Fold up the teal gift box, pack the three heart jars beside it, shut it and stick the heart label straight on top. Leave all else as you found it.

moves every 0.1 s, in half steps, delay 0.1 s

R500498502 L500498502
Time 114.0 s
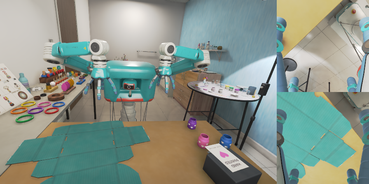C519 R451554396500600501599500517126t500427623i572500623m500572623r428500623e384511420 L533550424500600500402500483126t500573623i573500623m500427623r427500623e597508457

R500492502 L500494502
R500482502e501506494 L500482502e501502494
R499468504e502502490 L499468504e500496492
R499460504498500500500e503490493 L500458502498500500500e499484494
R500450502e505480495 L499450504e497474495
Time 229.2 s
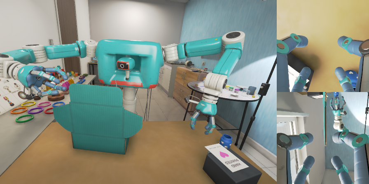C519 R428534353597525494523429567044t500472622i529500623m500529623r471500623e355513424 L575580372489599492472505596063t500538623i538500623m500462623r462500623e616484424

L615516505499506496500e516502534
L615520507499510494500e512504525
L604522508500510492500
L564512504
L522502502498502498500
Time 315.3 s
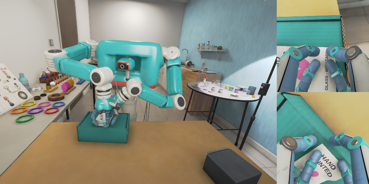C519 R465580369507600500401507492056t500478624i522500623m500547625r488500623e398518402 L454580392428569498450450571018t500516623i516500623m500485623r484500623e554571419

R512496482m500516498
R512496482m500516498
Rm500516497
Rm500516496
Rm500516496
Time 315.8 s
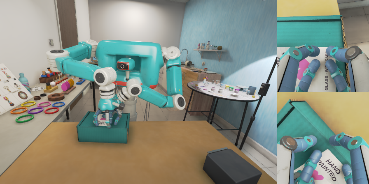C519 R468580369508600499401508492066t500478624i522500623m500558624r488500623e400518402 L454580392428569498450450571018t500516623i516500623m500485623r484500623e554571419

Lm500473505
Rm500509499 Lr493500502
Rm500507500
Lm500473506
Rm500508499
Rm500511498 Lr492500503
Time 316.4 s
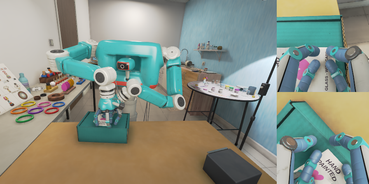C519 R468580369507600499401507492066t500478624i522500623m500557625r488500623e400518402 L454580392428569498451450571018t500516623i516500623m500485622r484500623e554571419

Rm500514497
Rm500516496
Lm500472506
hold
hold
R497498481 Lm500472507
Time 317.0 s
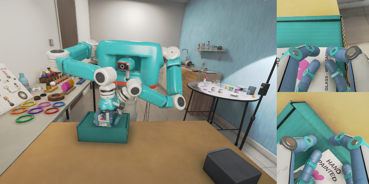C519 R468580369508600499401508492067t500478624i522500623m500558625r488500623e401518402 L454580392428569498451450571018t500516623i516500623m500485622r484500623e554571419

R501498482
R503498482m500516495 Lr492500504
R505498483m500516495
R505498483m500515495
R505498483
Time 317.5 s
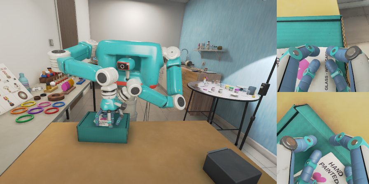C519 R470580370508600499401508493074t500478624i522500623m500566624r488500623e403518402 L454580392428569498451450571018t500516623i516500623m500485623r484500624e554571419

R505496483 Lm500471506
R505496483m500508498
R507494483m500504500
R507494483m500500501
R505494485m500498502 Lr491500502
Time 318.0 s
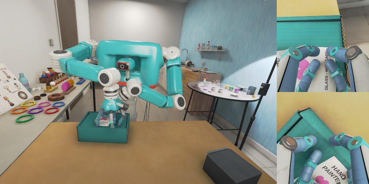C519 R472580367508600497401507492081t500478624i522500623m500572623r488500623e405518401 L454580392428569498451450571018t500516623i516500623m500485623r484500624e554571419

Rm500503500
Rm500505498
hold
hold
hold
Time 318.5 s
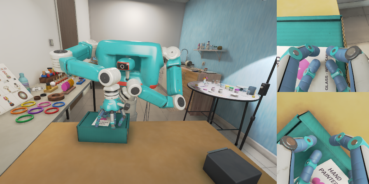C519 R473580367508600497401507489085t500478624i522500623m500576621r488500623e405518401 L454580392428569498450450571018t500516623i516500623m500485623r484500623e554571419

Lm500470506
R498498500m500501500 Lm500470505
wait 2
Lm500469506
hold
R497490493t500485500i514500500m500459502r475500500 L504528503
R495476485 L504522503
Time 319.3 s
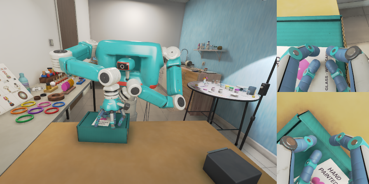C519 R472579367508600497401507489080t500475624i525500623m500568624r484500624e405517401 L454580392428569498451450571018t500516623i516500623m500485623r484500623e554571419

R488466479i512500500 L502516502
R477464479 L502510502r492500504
R456468486500502498500 L502506500
R430474493501502496500 L502502498
R415480498501502496500 L503498496r496500501
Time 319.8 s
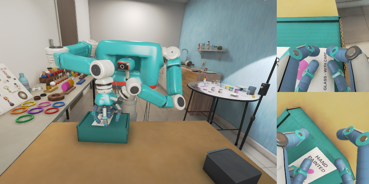C519 R465572363509600497401508490060t500463624i536500623m500537623r464500623e401513401 L454579393428570500450449571022t500516623i516500623m500481625r480500625e553570419

R409482499499504496500 L503494496m500475503r499500500
R408482501499504496500 L503494496m500479503r505500498e495502503
R410480501501504496500 Lm500484502r506500497
R410480501501504496500 Lm500489502r506500498
R411482499 Lm500493501
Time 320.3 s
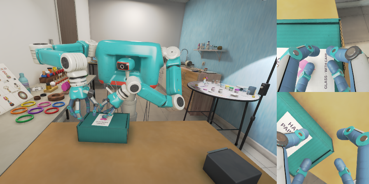C519 R438566363513599496401513493060t500463624i536500623m500537623r463500623e375510409 L454577393429570500450449570032t500516623i516500623m500471627r482500624e552570418

R409482499501504496500 Lm500496500
R409480499501504496500 Lm500498500
R410480501501504496500 L502502500m500501500
R410480501 Lm500502500
R431486501500502498500 Lm500504499
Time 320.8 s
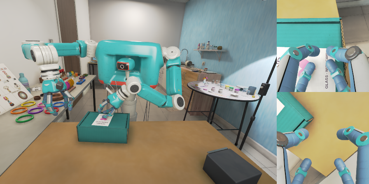C519 R414562363516599496401516496060t500463624i536500623m500537623r463500623e359507420 L454578392429570500450449570029t500516623i516500623m500473626r484500624e552570418

R467492502 Lm500506499
R494496501 Lm500507498
Lm500508498
Lm500506498
hold
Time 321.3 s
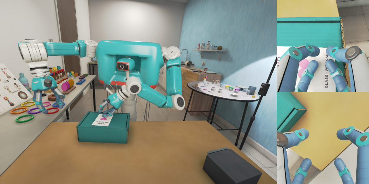C519 R409561363517599496401517497060t500463624i536500623m500537623r463500623e356507422 L454578392429571500449449570021t500516623i516500623m500482624r484500624e553570418

hold
R502498502 L501496504
hold
L499498504
R502496502 L500498502
hold
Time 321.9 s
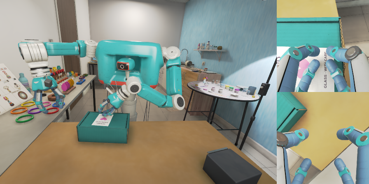C519 R410561363517599496401516497060t500463624i536500623m500537623r463500623e356507422 L454578393429570500450449570019t500516623i516500623m500484624r484500624e553570418

L500498498
R500498502 L505496483
L511496465
L512498459
L509502461
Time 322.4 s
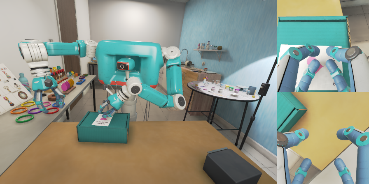C519 R410561363517599496401517497060t500463624i536500623m500537623r463500623e356507422 L456578387429570500449449570019t500516623i516500623m500484624r484500624e553568416

L504508476
L503514494
L502516502
L500516502
L500516502
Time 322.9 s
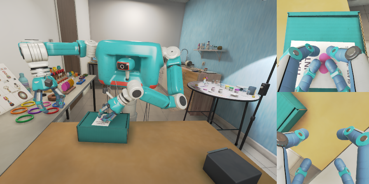C519 R410561364517599496401516497060t500463624i536500623m500537623r463500623e356507422 L456580383429570499450449570015t500516623i516500623m500488622r487500622e554568415

Lm500496502r496500501
Lm500494503
Lm500492503r494500502
Lm500491503r493500503
L500500502m500490504r492500503
L500488502m500489504r491500503
L501480492m500489504r491500503
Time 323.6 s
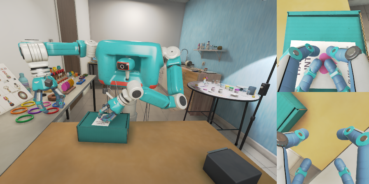C519 R410561363517599496401517497060t500463624i536500623m500537623r463500623e356507422 L456580383429571500449450570018t500516623i516500623m500485623r484500623e554568415

L502480480m500491503r496500502
L500486465m500500501r502500500e490488486
L500494455m500505499r504500499
L500506467m500506498
L501514486
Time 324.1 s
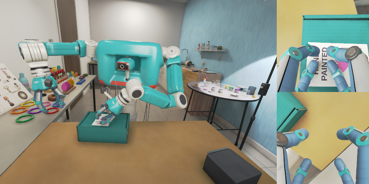C519 R410561363517599496401517497060t500463624i536500623m500537623r463500623e356507422 L456578374429571500449449570021t500516623i516500623m500482624r483500624e552564411

L502518500
L502520502
L502518502
Lm500496502
Lm500494503r495500502
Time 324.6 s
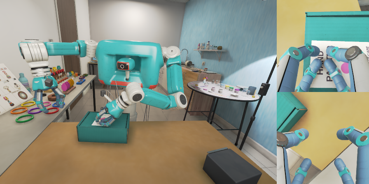C519 R410561364517599496401516497060t500463624i536500623m500537623r463500623e356507422 L457580374429570499450450570014t500516623i516500623m500489621r488500621e553565411

Lm500493503r494500503
L500510502m500491504r493500503
L500500502
L500486502m500490504r492500504
L500472502m500489504r492500504
L502466502r497500501
L502474502m500501499r502500499
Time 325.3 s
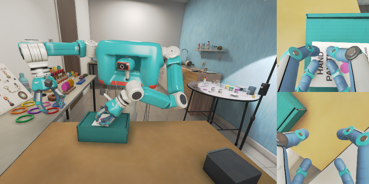C519 R410561363517599496401517497060t500463624i536500623m500537623r463500623e356507422 L456577374429571500449450570023t500516623i516500623m500480625r481500625e553563410

Lm500505498r503500498
hold
L500498502
L504496503t500503500i504500500m500498500r497500500
L538486503t500512500i512500500m500489500r489500500e525506507
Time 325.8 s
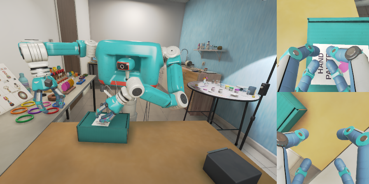C519 R410561363517599496401517497060t500463624i536500623m500537623r463500623e356507422 L457575374429571500449450570020t500517623i516500623m500483623r483500623e553563409

L579472503t500520500i520500500m500481500r481500500e557506513
L599464504t500516500m500483500
L601464505r489500500
L599464504
L601464505e572490520
